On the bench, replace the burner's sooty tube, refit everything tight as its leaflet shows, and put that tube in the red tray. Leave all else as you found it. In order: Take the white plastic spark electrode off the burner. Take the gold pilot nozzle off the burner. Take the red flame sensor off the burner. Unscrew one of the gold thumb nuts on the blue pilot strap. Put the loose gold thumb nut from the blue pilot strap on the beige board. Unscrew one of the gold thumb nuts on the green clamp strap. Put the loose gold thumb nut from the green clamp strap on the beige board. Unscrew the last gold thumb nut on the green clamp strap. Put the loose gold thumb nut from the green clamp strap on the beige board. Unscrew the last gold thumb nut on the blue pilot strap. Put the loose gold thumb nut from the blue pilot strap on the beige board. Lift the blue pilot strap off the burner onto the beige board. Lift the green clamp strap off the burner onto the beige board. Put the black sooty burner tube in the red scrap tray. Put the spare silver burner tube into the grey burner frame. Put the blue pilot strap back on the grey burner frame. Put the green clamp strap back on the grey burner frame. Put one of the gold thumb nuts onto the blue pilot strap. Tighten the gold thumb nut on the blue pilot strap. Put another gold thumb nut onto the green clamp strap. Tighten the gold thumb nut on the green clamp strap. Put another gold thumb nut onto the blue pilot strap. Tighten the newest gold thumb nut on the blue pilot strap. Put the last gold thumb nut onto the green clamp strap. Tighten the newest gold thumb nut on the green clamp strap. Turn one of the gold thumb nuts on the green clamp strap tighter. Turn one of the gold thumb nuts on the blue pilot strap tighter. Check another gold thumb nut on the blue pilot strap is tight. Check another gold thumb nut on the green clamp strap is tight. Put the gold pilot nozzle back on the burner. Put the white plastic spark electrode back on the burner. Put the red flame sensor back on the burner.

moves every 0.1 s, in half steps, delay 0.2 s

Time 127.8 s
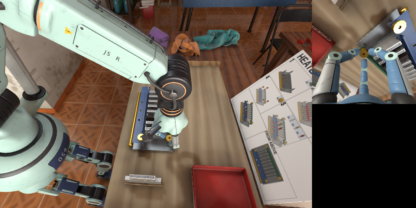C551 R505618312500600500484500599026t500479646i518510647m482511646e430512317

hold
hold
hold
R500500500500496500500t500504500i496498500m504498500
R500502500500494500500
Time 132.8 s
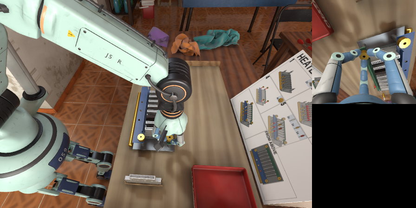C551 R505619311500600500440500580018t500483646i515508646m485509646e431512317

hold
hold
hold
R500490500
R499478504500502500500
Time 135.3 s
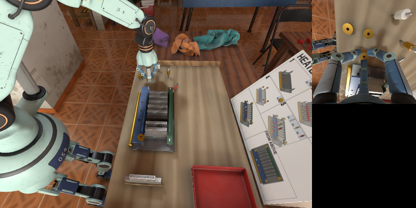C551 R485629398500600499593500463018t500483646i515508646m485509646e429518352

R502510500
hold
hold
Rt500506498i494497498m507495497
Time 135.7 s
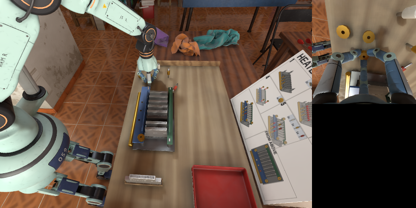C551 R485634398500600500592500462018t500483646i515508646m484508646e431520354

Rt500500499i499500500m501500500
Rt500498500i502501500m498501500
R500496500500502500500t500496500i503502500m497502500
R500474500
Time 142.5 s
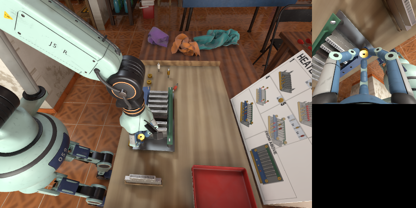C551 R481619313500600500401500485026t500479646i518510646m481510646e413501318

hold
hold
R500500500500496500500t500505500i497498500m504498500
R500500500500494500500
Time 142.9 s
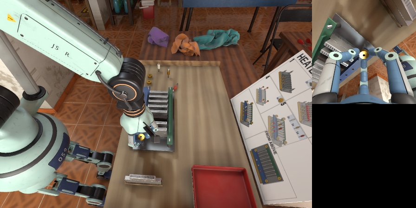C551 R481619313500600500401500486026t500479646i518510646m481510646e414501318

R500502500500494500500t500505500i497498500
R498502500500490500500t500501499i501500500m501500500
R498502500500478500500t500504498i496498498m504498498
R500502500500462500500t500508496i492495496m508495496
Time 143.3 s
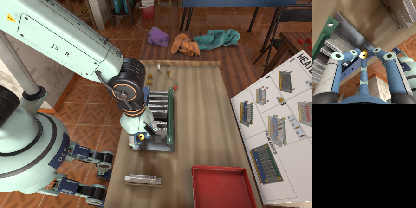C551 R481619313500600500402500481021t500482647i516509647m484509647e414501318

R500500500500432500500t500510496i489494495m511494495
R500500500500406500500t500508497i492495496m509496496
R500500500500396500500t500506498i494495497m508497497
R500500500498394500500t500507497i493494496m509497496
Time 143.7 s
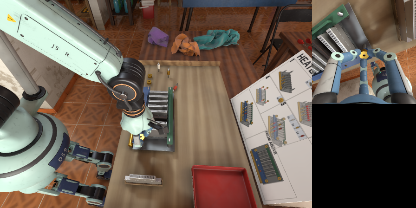C551 R481620313500600500423500437019t500483646i515510646m484508646e414502318

R500500500498392500500t500508496i492493495m511497495
R500500500500392500500t500509496m511496495
R500500498500394502500
R498500499500392500500i494495497m514496494
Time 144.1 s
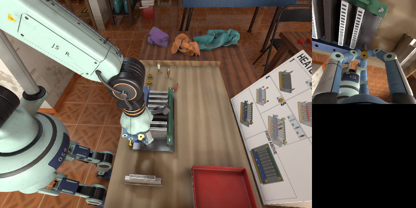C551 R481619314500600500492500400018t500483646i513508645m483508646e414501318

R500502498500394500500m512497494
R500502498500394500500
R500502500498392500500
R500502500498400500500
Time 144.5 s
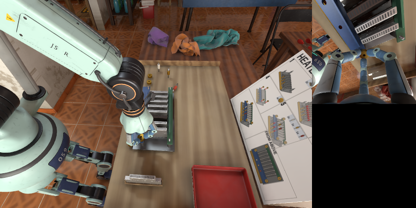C551 R481619313500600500559500420018t500483646i515508645m485508646e414501318

R502502500500438502500
R502502500500478502500
hold
hold
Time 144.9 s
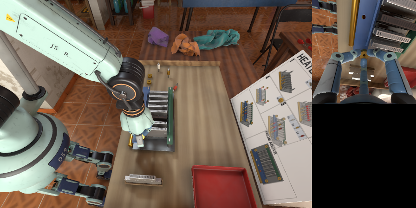C551 R481619313500600500594500465018t500483646i515508645m485508646e414501318

R500496500t500504499i496498499m506498498
R500490500500508500500t500499500i499500500m501500500
R502490500500550500500t500497500i502501500m498501500
R502494500500594500500
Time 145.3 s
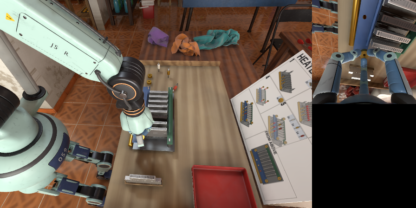C551 R481619313500600500594500465016t500484646i515508645m486508645e414501318

R500496500500612500500t500496500i503502501m496502501
R500498500500616498500i502502501
R500500500500616498500
R500500500500618500500i502501501m499501501
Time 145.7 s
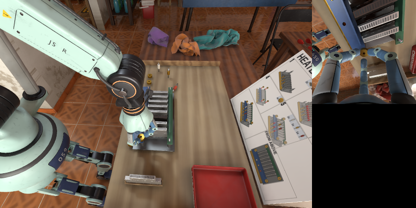C551 R481617313500600500550500414023t500480646i517509646m483509646e413501318

R500500500502616500500
R500500500502616500500
R500500500500616500500
R500500500500616500500
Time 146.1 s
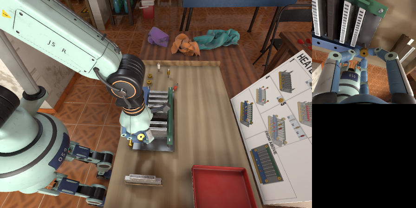C551 R481617313500600500455500411026t500479646i518510647m482510647e413501318

R500504500500616500500
R500508500500608500500
R500508500500568500500
R500508500500524500500
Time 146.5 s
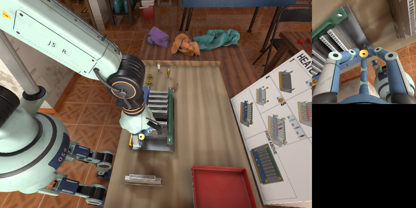C551 R481618313500600500406500467026t500479646i519510647m482511647e413501318

hold
hold
hold
R500500500500496500500t500504501i495498500m505497500
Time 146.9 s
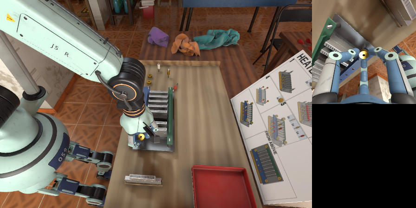C551 R481619313500600500401500487026t500479646i519510647m482511647e414501318

R500500500500494500500
R500502500500494500500t500504500i495498500m505497500
R500502500500490500500t500502499i498499499m503498499
R500502500500478500500t500505497i494496496m507496496
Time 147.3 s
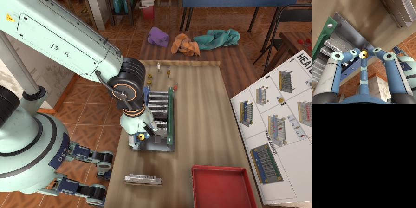C551 R481619313500600500401500484021t500481647i516509647m484509648e414501318

R500502500500460500500t500508496i490494494m511494493
R500502500500430500500t500509496i489493494m513493493
R500500500498402500500m512494494
R500500500498390500500i490494495
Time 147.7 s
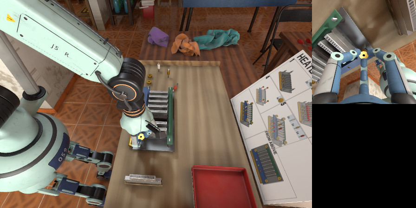C551 R481619313500600500412500452019t500482646i515509646m485508647e414502318

R498500500500384500500
R498500500500384500500
R500500500500386500500
R500500500500386502500
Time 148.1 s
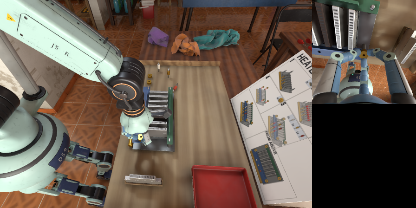C551 R481619313500600500468500405018t500482646i515508646m485508647e414501318

R498500500500386502500
R498502500500388500500
R498500500500386500500
R500500500498386500500
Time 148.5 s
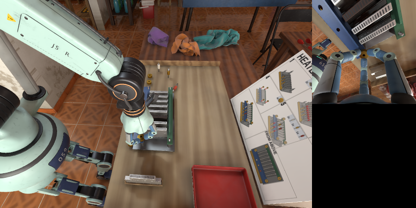C551 R481619313500600500551500414018t500483646i515508646m485509647e414501318

R500502500498386500500
R500500500500386500500
R500500500500384500500
R500500500500384500500
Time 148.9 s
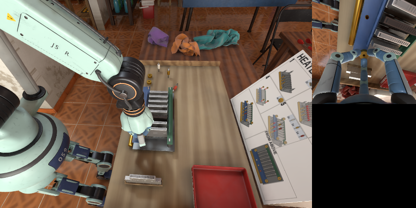C551 R481619313500600500600500494018t500483646i515509646m485509647e414501318

R500500500498386500500
R500502500498386500500
R500502500500388502500
R500500500500386502500
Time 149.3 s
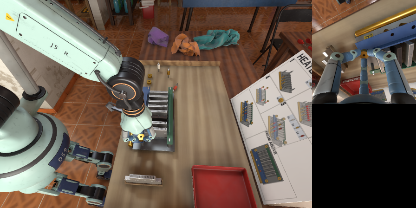C551 R481619313500600500569500572018t500483646i515509646m485509647e413501318

R500500500500384500500
R500502500500386500500
R500502500498386500500
R500500500498386500500
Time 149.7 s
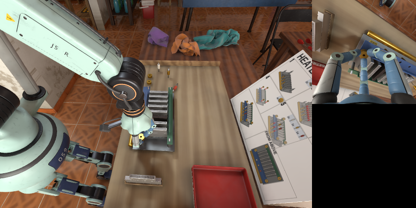C551 R481619313500600500499500600018t500483646i515508646m485509647e414501318

R500500500500386500500
R500502500500388500500
R500502500500396500500
R500500500500434500500
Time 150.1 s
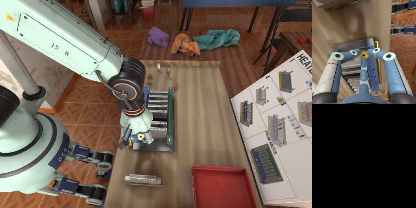C551 R481619313500600500423500564018t500483646i515508646m485509647e414501318

R500500500500476500500
hold
hold
R500496500t500506498i492496497m509495496
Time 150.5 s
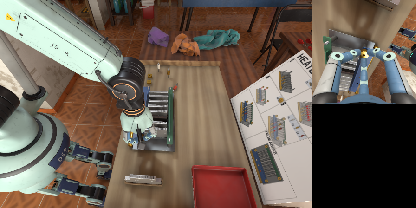C551 R481619313500600500404500529018t500483646i515508646m485509647e414501318

R500492500500508500500t500502499i497499499m503498499
R500490500500546500500t500499500i501501500m499501500
R500494500500588500500t500495500i504503500m496502500
R500498500500606500500t500495501m495503501
R500498500500610500500
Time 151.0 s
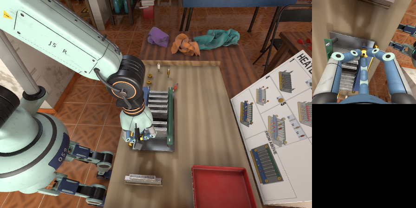C551 R481618313500600500410500543015t500484646i513508645m487508646e413501318

R500498500500608500500i502501501m498501500
R500500500500610498500t500499500
R500500500500610498500
R500500502502610500500
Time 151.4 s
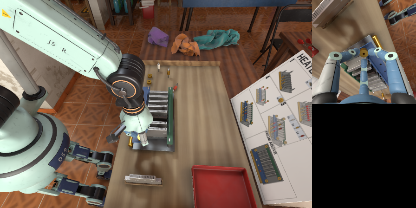C551 R481617313500600500480500598025t500479646i518510646m482510647e412501318

R500500500502610500500
R500502500500610500500
R500500500500608500500
R500500500502610500500
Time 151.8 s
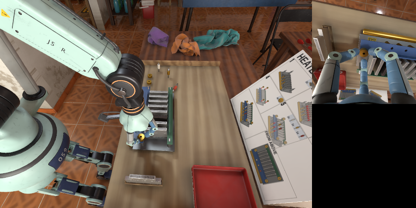C551 R481617313500600500551500586026t500479646i518511647m481511647e412501318

R500500500502610500500
R500500500500610500500
R500500500500610500500
R500500500500610500500
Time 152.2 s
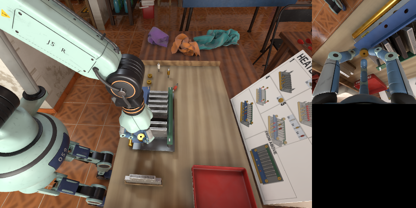C551 R481617313500600500598500520026t500479646i518511647m481511647e412501318

R500500500500608500500
R500500500502608500500
R500500500501610498500
R500500500500610498500
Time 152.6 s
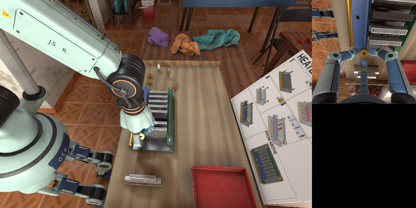C551 R481617313500600500581500441026t500479646i518511647m481511647e413501318

R500500500500608500500
R500500500500610500500
R500500500500610500500
R500500500500610500500
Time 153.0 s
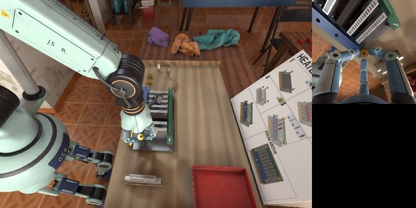C551 R481617313500600500510500401026t500479646i518511647m481511647e412501318

R500500500500610500500
R500500500500608500500
R500504500500610498500
R500508500500602498500
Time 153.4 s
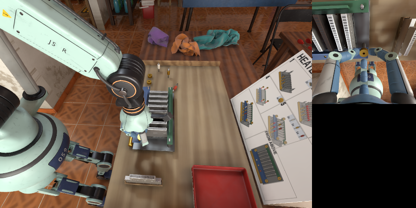C551 R481617313500600500433500426026t500479646i518511647m481511647e413501318

R500508500500564500500
R500506500
hold
hold
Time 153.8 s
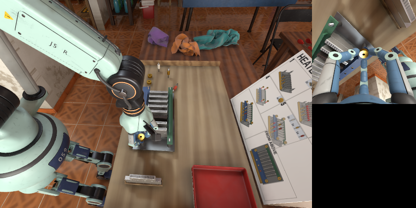C551 R481619313500600500401500486026t500479646i518511647m481511647e414501318

hold
R500502500500498500500t500504500i496497500m504498500
R500502500500494500500
R500500500500492500500t500504500i495497500m504498500
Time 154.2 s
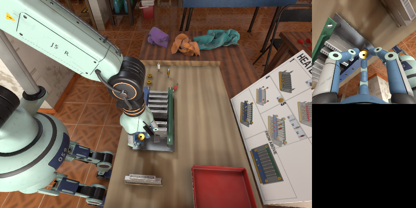C551 R481619313500600500401500486026t500479646i518511647m481511647e414501318

R500500500500490500500t500501500i499499499m501499499
R500502500500480500500t500504498i495497497m505497497
R500502500500462500500t500507497i491494495m510495495
R500500500500428500500t500509496i489493494m512494494
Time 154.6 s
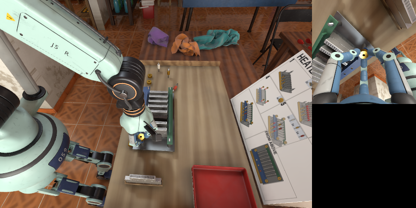C551 R481619313500600500402500479021t500481647i516509647m483509647e414501318

R500500500500400500500
R500500500500388500500m510495495
R500500500500386500500
R500500500500386500500
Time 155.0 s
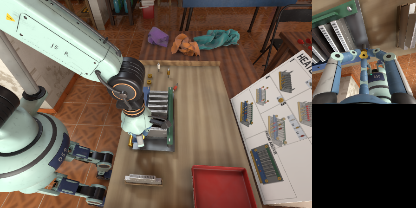C551 R481619313500600500439500420019t500482646i514509646m485508646e414501318

R500500500500386500500
R500500500500386500500i491492494
R500500500499384502500
R498500500498386500500
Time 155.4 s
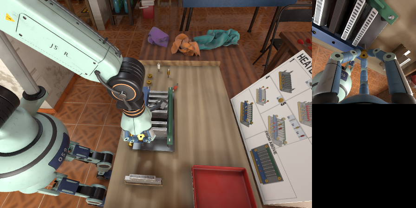C551 R481619313501600500510500401019t500482646i514509646m485509646e414501318

R498500500500388500500
R498500500500386500500
R500500500500386502500
R500500500499386502500
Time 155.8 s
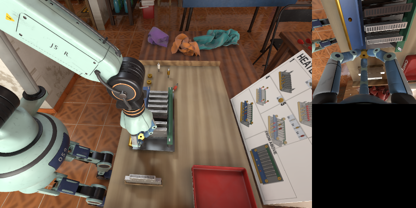C551 R481619313500600500583500444019t500483646i515509646m485509646e413501318

R500500500498386500500
R498500500500388500500
R498500500500386500500
R500500500500386500500
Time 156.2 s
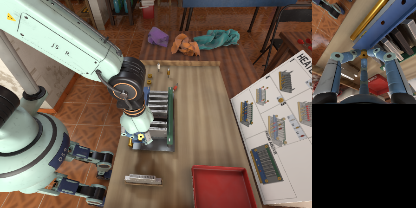C551 R481619313500600500596500527019t500483646i515509646m485509646e414501318

R500500500500386500500
R500500498498386500500
R500500500498386500500i491491495
R500500500500386500500
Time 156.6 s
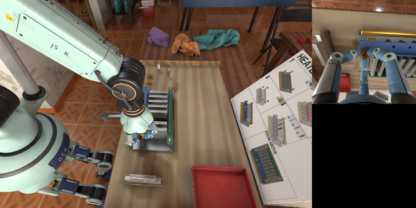C551 R481619313500600500542500591019t500483646i515509646m485509646e414501318

R500500498500384500500
R500500500500386500500
R500500500498388500500
R500500500498386500500
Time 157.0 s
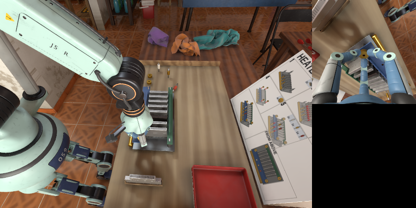C551 R481619314500600500448500585019t500482646i515508646m485509646e414501318

R500500500500394500500
R500500500500436500500
R500500500500478500500
hold
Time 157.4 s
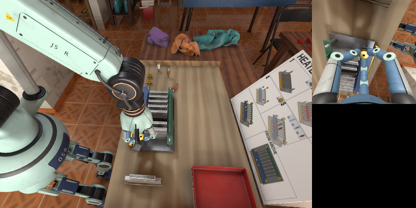C551 R481619313500600500406500534019t500483646i515508646m485509646e414501318

hold
R500496500t500506497i493494496m507496497
R500492500500508500500t500502499i498498499m502498499
R500492500500546500500t500499500i501501500m499501500
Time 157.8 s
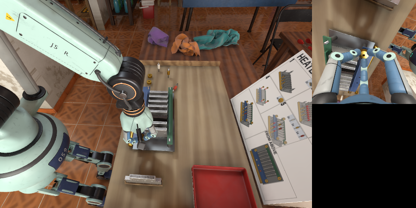C551 R481619313500600500404500529019t500482646i515508646m485509646e413501318

R500494500500586500500t500496500i503502500m496502500
R502496500500604500500t500496501m496502501
R502498500500608500500i503502501
R500500500500610500500t500499501m498501501
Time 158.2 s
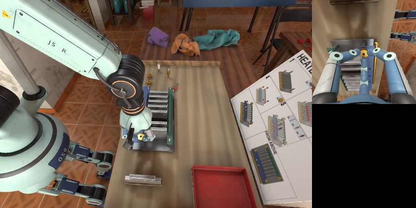C551 R481617313500600500433500575022t500480646i516509646m484510646e413501318

R500500500500608500500
R500500500500608500500t500499500
R500500500502608500500i501501500
R500500500502608500500
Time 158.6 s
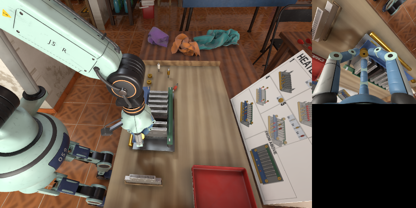C551 R481617313500600500500500600025t500479647i518510647m482511646e413501318

R500500500500610500500
R500500500500610500500
R500500500500608500500
R500500500500606500500
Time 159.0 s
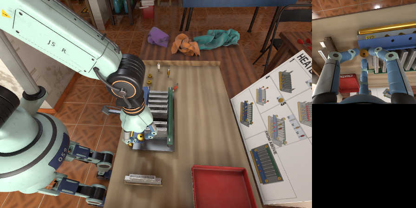C551 R481617313500600500574500567027t500479646i519511647m482511646e413501318

R500502500500608500500
R500504500500610500500
R500508500500602500500
R500508500500562498500
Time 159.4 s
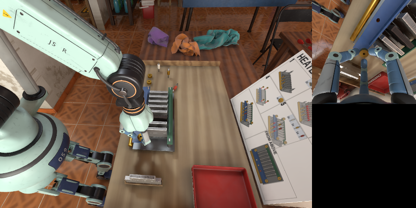C551 R481618313500600500598500482027t500479646i519511647m482511646e413501318

R500506500500522498500
hold
hold
hold
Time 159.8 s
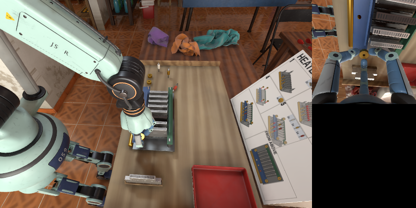C551 R481619313500600500589500455027t500479646i519511647m482511646e413501318

R500500500500496500500t500505500i496498500m504497500
R500502500500494500500
R500502500500494500500t500505500i496497500m504497500
R500502500500492500500t500499500i498499500m500500499
R500502500500478500500t500503499i496497498m505497498
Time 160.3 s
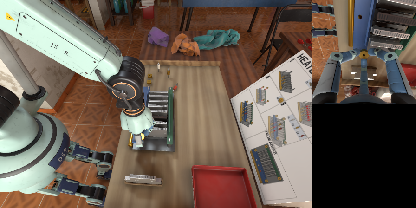C551 R481619313500600500590500457022t500481647i517510647m483509647e413501318

R500502500500460502500t500507496i492495495m509495495
R500500500500434502500t500507497i493495496m509496496
R500500500500410500500
R500500500500400500500i493494496m509496496
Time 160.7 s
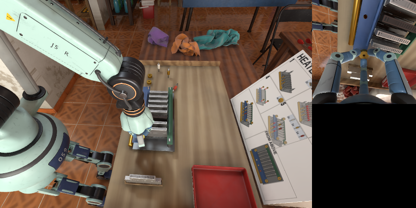C551 R481619313500600500596500473020t500482647i515510647m484508647e414501318

R500500500500398500500t500507497i492493496m510496496
R500500500500400500500t500508497i491493495m511495495
R498500500500398500500m512495495
R498500500498398500500i490493495
